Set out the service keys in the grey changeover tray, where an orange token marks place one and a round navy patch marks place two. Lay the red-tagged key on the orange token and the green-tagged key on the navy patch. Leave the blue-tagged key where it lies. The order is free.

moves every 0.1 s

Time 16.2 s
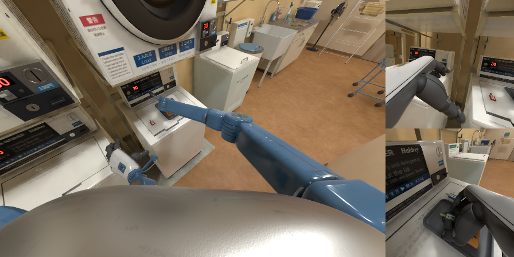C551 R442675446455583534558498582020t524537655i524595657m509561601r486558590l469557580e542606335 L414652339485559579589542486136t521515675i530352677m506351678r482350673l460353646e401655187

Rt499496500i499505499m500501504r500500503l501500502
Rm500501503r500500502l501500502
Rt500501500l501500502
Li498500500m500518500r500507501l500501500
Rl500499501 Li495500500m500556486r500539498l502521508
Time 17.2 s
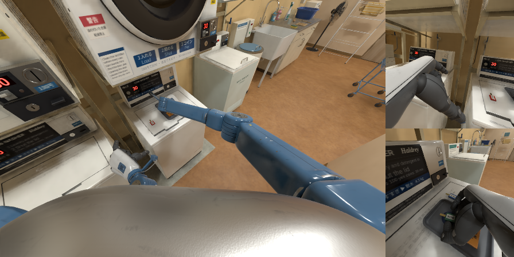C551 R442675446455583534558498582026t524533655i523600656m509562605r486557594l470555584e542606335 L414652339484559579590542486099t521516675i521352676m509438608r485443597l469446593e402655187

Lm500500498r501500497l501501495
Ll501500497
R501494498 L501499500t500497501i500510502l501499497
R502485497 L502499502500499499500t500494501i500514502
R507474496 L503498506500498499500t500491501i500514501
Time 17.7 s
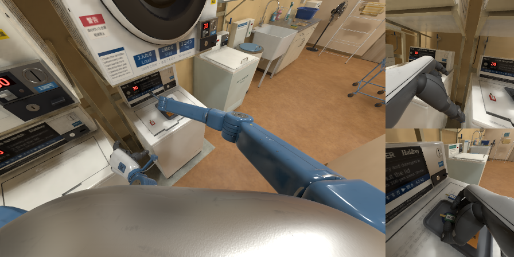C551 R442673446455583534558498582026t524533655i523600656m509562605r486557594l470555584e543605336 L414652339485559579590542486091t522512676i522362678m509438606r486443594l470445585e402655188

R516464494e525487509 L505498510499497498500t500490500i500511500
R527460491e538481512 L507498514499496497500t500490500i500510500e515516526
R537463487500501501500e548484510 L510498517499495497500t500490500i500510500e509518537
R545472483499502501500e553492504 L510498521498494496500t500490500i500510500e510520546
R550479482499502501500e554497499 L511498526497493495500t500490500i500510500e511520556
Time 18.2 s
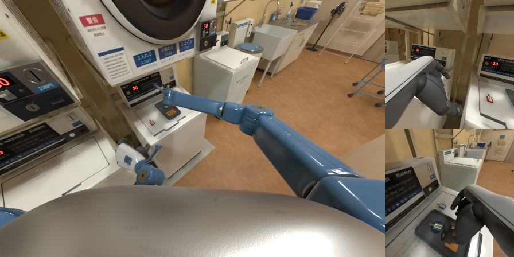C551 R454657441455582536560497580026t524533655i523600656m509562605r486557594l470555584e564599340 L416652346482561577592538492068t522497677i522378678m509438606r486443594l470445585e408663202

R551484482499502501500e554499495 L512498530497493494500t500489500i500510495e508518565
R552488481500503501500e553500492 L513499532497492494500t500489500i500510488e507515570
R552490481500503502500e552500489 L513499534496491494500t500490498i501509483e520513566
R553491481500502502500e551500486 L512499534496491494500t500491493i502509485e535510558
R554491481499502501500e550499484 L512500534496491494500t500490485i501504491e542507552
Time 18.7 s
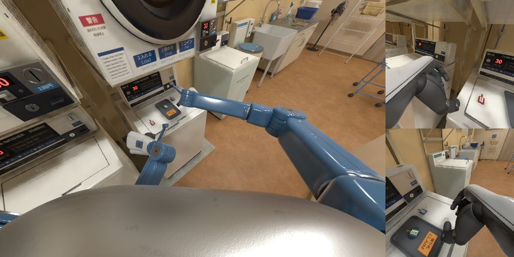C551 R482650431455580540564498577026t524533655i523600656m509562605r486557594l470555584e592599335 L422653364477567571596527506039t522478674i523398659m509438606r486443594l470445585e417670233

R554492480500503501500e549498482 L512501533497491493500t500492485i500502497e541504550
R553493480500503501500e548497480 L511502533497491493500e539500549
R553495480500502501500e547497478 L510503533497491494500t501496492i500501500e536497547
R553494480500502501500e546496476 L509505534497491494500t500498499e534494546
R553494480500503501500e545495474 L508507534497491494500t500496501i501506498m500500497r500499498l500499498e528491546
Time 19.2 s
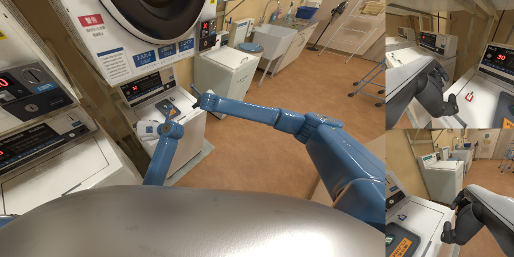C551 R509646421456579543568499573026t524533655i523600656m509562605r486557594l470555584e617598324 L427655381474573563596516521028t523468656i523400656m509438606r486443594l470445585e436670256

R552494480500503501500e543494472 L507508533497491493500t501499498i500501500m500501500r500499500l500499500e512489548
R552495480500503501500e542493470 L505510532497491493500t501499498i500501500m500500501e504487548
R552495480500503501500e542492468 L501514530497491493500t501500497i500497501r500500501l500500501e502487544
R552495480500503501500e540491466 L499518528497492493500t500500499e502487539
R550495480500502501500e537490466 L496520524497493494500i500498500e504489531
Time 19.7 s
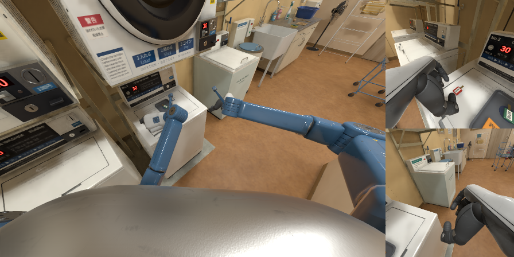C551 R536644411456577546572500569026t524533655i523600656m509562605r486557594l470555584e638594307 L429663397473579555593507537025t523466655i524401656m509438606r486442594l469444585e439664278

R545496482500502501500e533489468 L494520519498494495500e502491523
R537496485500502501500e525490474 L493518512498496496500e497494515
R525497490 L493513506e495497507
R514497493500501500500 L494508502e497499502
Le499500501
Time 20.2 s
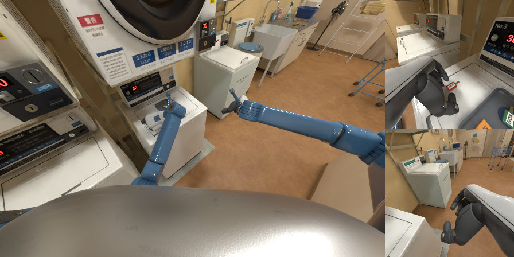C551 R552642405456576547574501567026t524533655i523600656m509562605r486557594l470555584e651590295 L426671404473582551590503543026t523466655i524400656m509438606r486442594l469444585e439661285

hold
hold
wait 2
R499499499
R498499499 L498498498
R497499499
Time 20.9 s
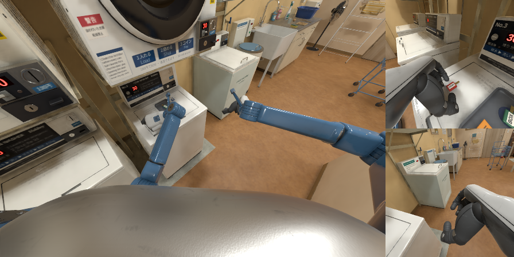C551 R553642405457577547574501567026t524533655i523600656m509562605r486557594l470555584e651590295 L426671404473582551590503542026t523466655i524400656m509438606r486442594l469444585e438662284

hold
hold
hold
L498499500t501497500i500502500
L497500500t501496500m500500499
L495501501500499499500t500498500i499500500m500500499
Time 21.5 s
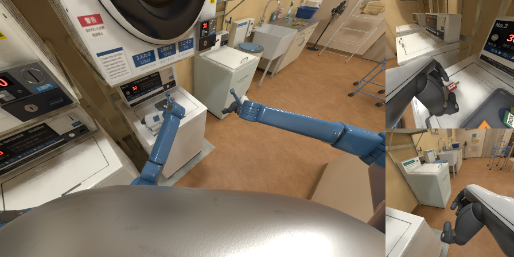C551 R552643405457577548574501567026t524533655i523600656m509562605r486557594l470555584e651590295 L425671404473582551590503542023t524464655i524402656m509438605r486442594l469444585e438662284

L494502501i500501500m500501500
L494502501t500497499i501504499m500500498r500500498l501500498
L495502500t500501500i500500501m500500501r500501500l501500500
L495502501501500500500t500501500i500500501
L495502501
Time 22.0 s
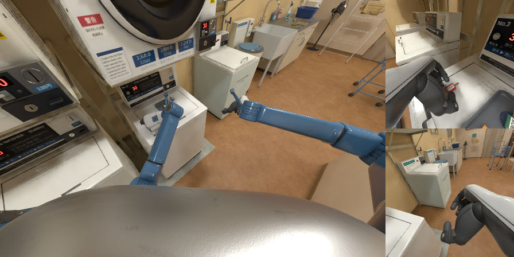C551 R552642405457577548574501567026t524533655i523600656m509562605r486557594l470555584e651590295 L423673405473582551590502543021t524463654i524403657m509438605r486443594l470444584e438662284

L495502500500499500500
L495502500
L495502501
L495503501
L495503500
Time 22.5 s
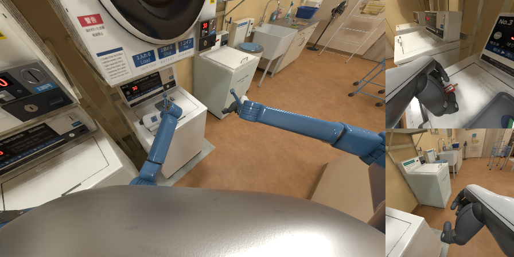C551 R552643405457577548574501567026t524533655i523600656m509562605r486557594l470555584e651590295 L421674405473582550590503544022t524464654i524403657m509438606r486443594l470444585e437662285

L496504499
L497504499
L497504499
L497504499
L498504499
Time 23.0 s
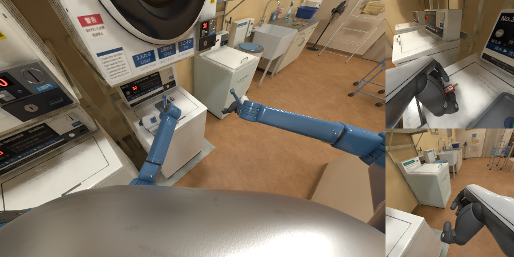C551 R552642405457577548574501567026t524533655i523600656m509562605r486557594l470555584e651590295 L419677405473582550590503544022t524464654i524403657m509438606r486443594l470444585e436662284

L499504499
L498504499
L498504499e497499502
L500499499e501499503
hold
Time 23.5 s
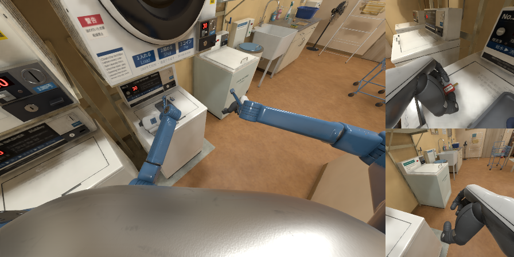C551 R552642405457577548574501567026t524533655i523600656m509562605r486557594l470555584e651590295 L419678406473582551590503544021t524464654i524404656m509438606r486443594l470444585e436662284

hold
hold
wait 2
Lt500498500i500502500
Lt500495500i500505500
hold
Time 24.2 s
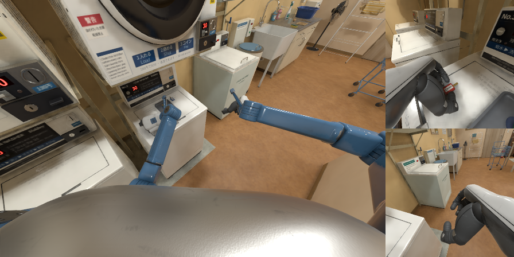C551 R552642405457577548574501567026t524533655i523600656m509562605r486557594l470555584e651590295 L419678405473582550590503544018t524462654i524405657m509438606r486443594l470444585e436662283

Li501505500
Lt501498500i501505500
Li500505500
Lt500498500i500505500
Lt500501500i500501499m500500499
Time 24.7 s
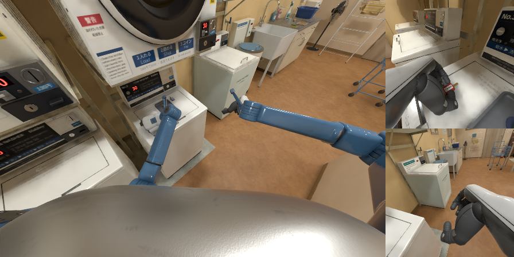C551 R552642405457577548574501567026t524533655i523600656m509562605r486557594l470555584e651590295 L419678405473582550590502544012t525458654i525411657m509438606r486443594l470444585e436662283

L499500499t500499499i501502498m500500496r500499497l500500497
Lm500501495r500500496l500500496
Lt500496499i500504499m500500495r500500496
L499500500m500500495r500500496l501499496
L499501500m500500495r500500496
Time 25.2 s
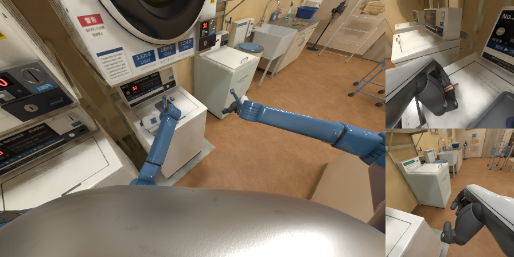C551 R552642405457577548574501567026t524533655i523600656m509562605r486557594l470555584e651590295 L419678406473582550590502544011t524458654i525413656m509439599r486443589l470444580e436662283

L499501499m500500496r499500496l500499497
L499500499m500499496r499499496l500499497
Ll500499497
Lm500499497r500498498
hold
Lm500499499r500498498
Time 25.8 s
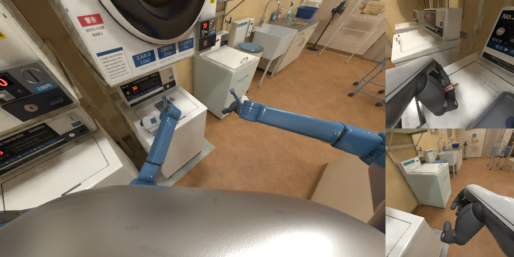C551 R552642405457577548574501567026t524533655i523600656m509562605r486557594l470555584e651590295 L419678406473582550590502544011t525458654i525413656m509437592r486441583l469442575e436662283

L499499499
L500495499
L502489500
L508481504500501500500t500495499i500503499l500499499
L515477508500503500500
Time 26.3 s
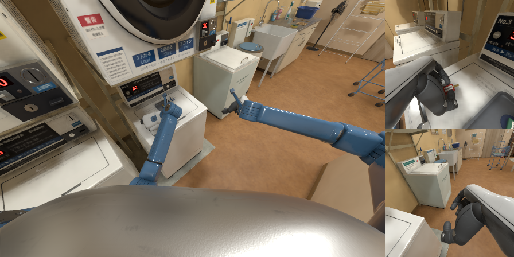C551 R552642405457577548574501567026t524533655i523600656m509562605r486557594l470555584e651590295 L421675406473582550590502544011t524457654i525414656m509437592r486440582l469442574e438661285

L524478515500507500500
L531482520500510501500e507491518
L536487524500512501500e504490520
L538493526500513501500t501497499e502489520
L538499527500513500500i501504499l501501501e502489520
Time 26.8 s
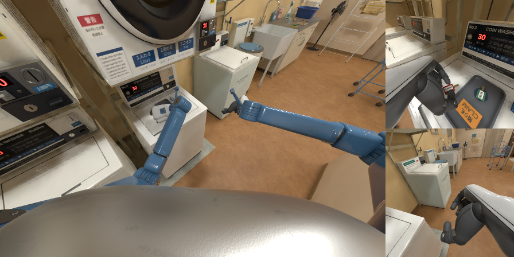C551 R552642405457577548575501567026t524533655i523600656m509562605r486557594l470555584e650590295 L437667417481582554596505528010t524457655i525413657m509437592r486440581l469441574e441657293

L537503526500513500500t501496498e501489519
L533507523500512500500t500496498l501500500e503491515
L527510519500510500500
L517512512500508499500
L508510506500506499500
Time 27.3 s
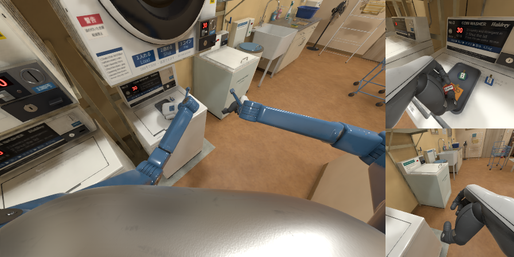C551 R552642405457577548575501567026t524533655i523600656m509562605r486557594l470555584e650590295 L453671429489583555599506511010t524457654i525414657m509437592r486440581l470441574e443653300

L501505502
L499501500
Lt500497499i500503499m500500501r500500501l500500501
Lt500498499m500501503r500500502l500501502
Lm500501503r500501503l501501503
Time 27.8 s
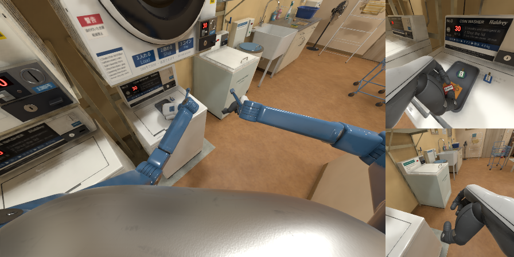C551 R552642405457577548574501567026t524533655i523600656m509562605r486557594l470555584e650590295 L454673429491583555600506508010t524457654i525414657m509437594r486441583l469442576e442653299

L497500500m500501503
L496501501i500502499r500500502
L495502502500501499500
L495502502
L496502501
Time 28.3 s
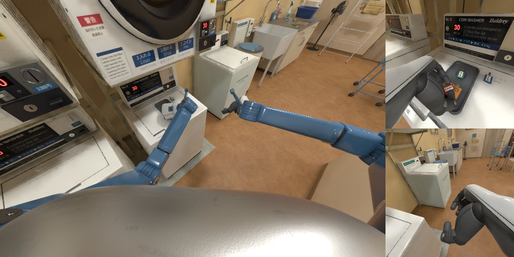C551 R552642405457577548574501567026t524533655i523600656m509562605r486557594l470555584e650590295 L453674430492583555600505507010t524457654i525414657m509438596r486441585l470442577e441653299

L497503500
L498503499
L498504499
L499504500
L499504500
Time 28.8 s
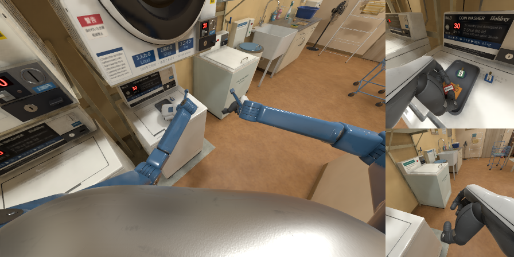C551 R552642405457577548574501567026t524533655i523600656m509562605r486557594l470555584e650590295 L452676431492583555600505507010t524457654i525414657m509438596r486441585l470442577e441654299

L499499499
hold
hold
hold
hold
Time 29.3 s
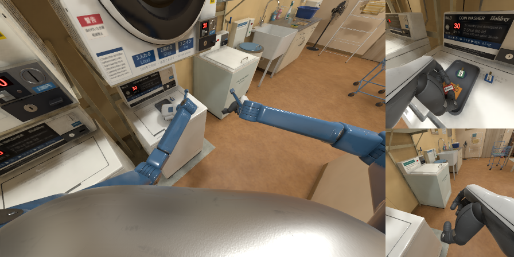C551 R552642405457577547574501567026t524533655i523600656m509562605r486557594l470555584e650590295 L452676431492583555600505507010t524457654i525414657m509438596r486441585l470442577e441654299

hold
L499498499m500500501
Lt500499500i500501500
Lt500501500i500499500m500500499
Lm500500499
Lt500502500
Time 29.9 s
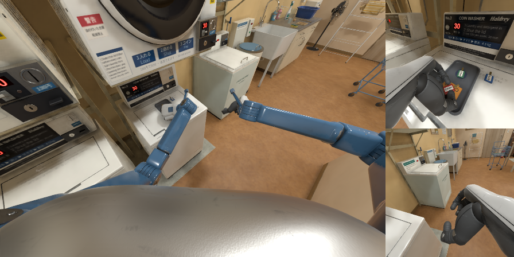C551 R552642405457577548574501567026t524533655i523600656m509562605r486557594l470555584e650590295 L452676431492583555600505507011t524458654i525413657m509438595r486441585l470442577e441654299

Lt500503500i499495500m500500504r500501503l500501502
Lt500506500i499492500m500500507r500502504
Lt500508501i499490499m500500507r500502505l500500504
L499494498t499507501i499492500m500500505r500500503l500500502
L498486497t499503500r500500503l500500502
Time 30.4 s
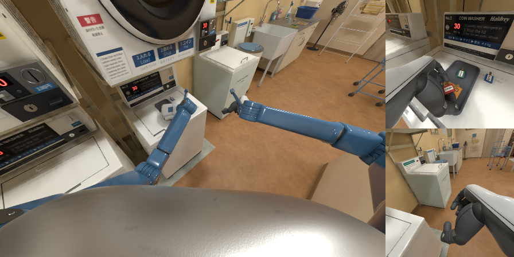C551 R552642405457577548574501567026t524533655i523600656m509562605r486557594l470555584e651590295 L452675431492583555600505507025t524467655i524402656m509438604r486443591l469443581e441654299

L494475490501502500500i500498500m500500502r500500503l500500502
L486467481501504499500l500500502
L476467472502507499500t500499500l500501502e470512481
L469470466503511498500l501501501e459515472
L464478461503513498500l501501501e452517464
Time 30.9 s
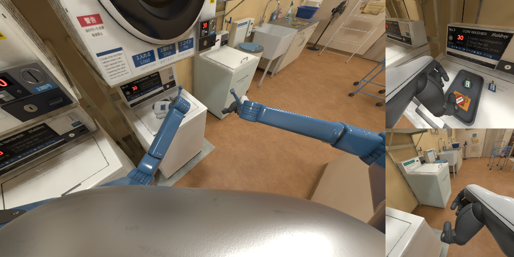C551 R552642405457577547574501567026t524533655i523600656m509562605r486557594l470555584e650590295 L444661420499581558600504497026t523467655i524400656m509438605r486443594l469444584e430659291

L462482459503513498500e451515459
L461487459503513498500e449511456
L461489459503513498500e460511449
L462491461503513498500e472510446
L466492464503511498500e472506450
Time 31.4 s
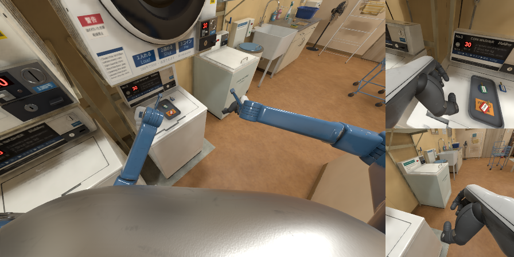C551 R553642405457577547574501567026t524533655i523600656m509562605r486557594l470555584e651590295 L427654400516578560596501473026t523466655i524400656m509438605r486443594l470445584e408665266

L472494471503509499500e470500462
L480497480502506500500e478499474
L488498489501503500500e490499486
L495499495
hold
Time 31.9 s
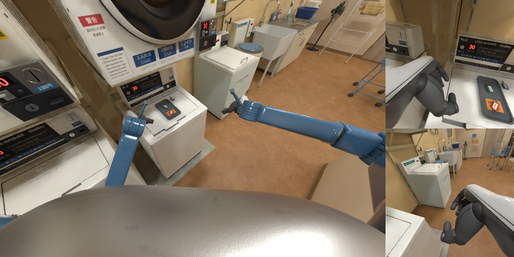C551 R553642405457577547574501567026t524533655i523600656m509562605r486557594l470555584e651590295 L418652392523576560593500464026t523466655i524400656m509438605r486443594l470445584e399665253

hold
hold
hold
hold
L501499499
hold
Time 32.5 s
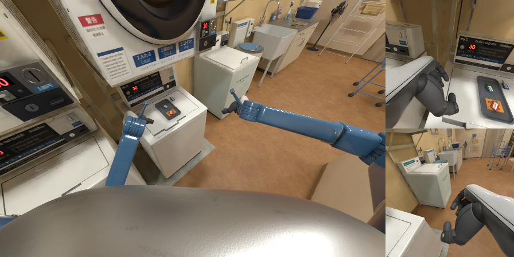C551 R553643405457577548574501567026t524533655i523600656m509562605r486557594l470555584e651590295 L419652392523576560593500464026t523466655i524400656m509438605r486443594l470445584e399666253

hold
hold
hold
hold
hold
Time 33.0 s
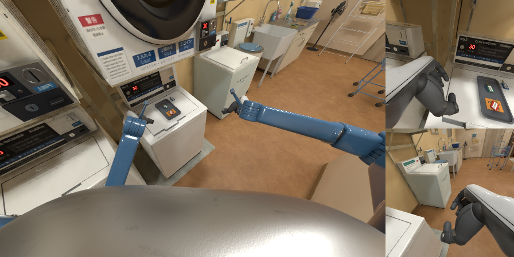C551 R553643405457577548574501567026t524533655i523600656m509562605r486557594l470555584e651590295 L419652392523576560593501464026t523466655i524400656m509438605r486443594l470445584e399666253

hold
hold
hold
hold
hold
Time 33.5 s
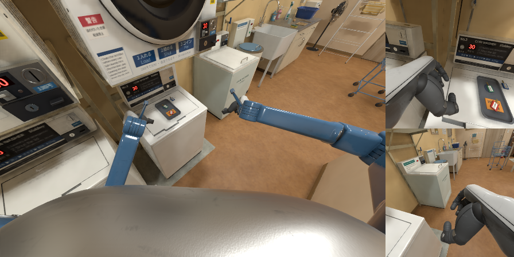C551 R553643405457577548574501567026t524533655i523600656m509562605r486557594l470555584e651590295 L419652392523576560593501464026t523466655i524400656m509438605r486443594l470445584e399666253

done
